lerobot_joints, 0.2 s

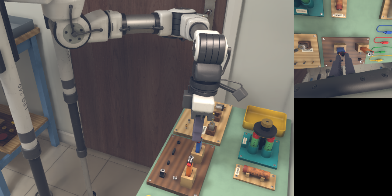R joints -36 84 80 117 88 93 -84, 638 -193 95, -3 -15 -99, 7 -99 15, 12. Torso joints 614. Camera 633 -784 606, -17 81 -57, 98 20 0
{"j1.pos": -36.0, "j2.pos": 84.0, "j3.pos": 79.8, "j4.pos": 116.9, "j5.pos": 87.8, "j6.pos": 93.4, "j7.pos": -84.4, "grip.pos": 11, "t1.pos": 613.5}

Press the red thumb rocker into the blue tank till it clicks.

{"j1.pos": -36.2, "j2.pos": 83.4, "j3.pos": 81.0, "j4.pos": 117.1, "j5.pos": 88.7, "j6.pos": 92.9, "j7.pos": -84.2, "grip.pos": 11, "t1.pos": 613.2}
